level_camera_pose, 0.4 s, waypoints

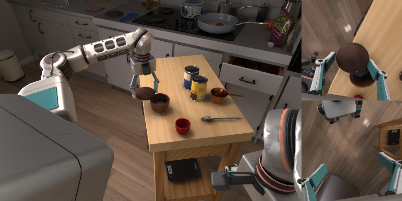R 187 483 178, 0 100 0, -23 0 97, 144. L -48 604 798, 0 100 0, 93 0 36, 97. Camera 1563, -2 64 77, 100 3 0
R547621295500600500477500597144 L488651450500600500593500536097

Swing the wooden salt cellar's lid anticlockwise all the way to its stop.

L488645449500600500593500536105
